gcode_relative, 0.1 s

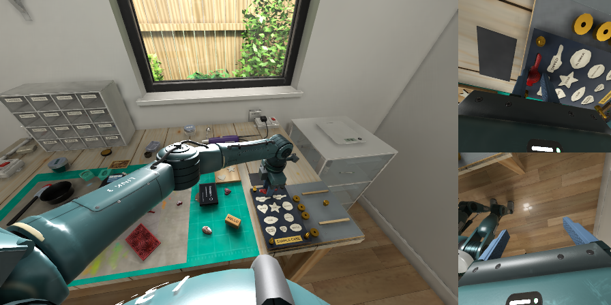R 267 -460 213, -2 0 -100, 31 -95 -1, 110. L 527 -53 34, 0 2 -100, -93 -37 0, 27. Base. Head 11 40. Camera 113 16 549, 75 15 -64, 19 -98 0

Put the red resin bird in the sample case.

T2 G91 G1 X0.0 Y0.0 Z9.0 A0.0 B0.0 C0.0 S37.7
